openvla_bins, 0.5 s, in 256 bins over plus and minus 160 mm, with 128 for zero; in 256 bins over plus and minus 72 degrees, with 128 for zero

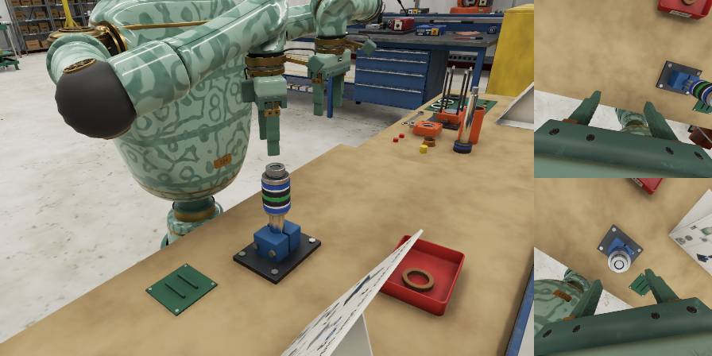R 4 -69 669, 4 90 44, 18 43 -89, 75. L 144 -170 855, 4 89 46, -63 38 -68, 75. Base. Camera 510, -4 -89 -46

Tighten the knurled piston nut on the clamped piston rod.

69 127 87 129 128 128 173 128 128 128 128 128 128 175 128 128 128
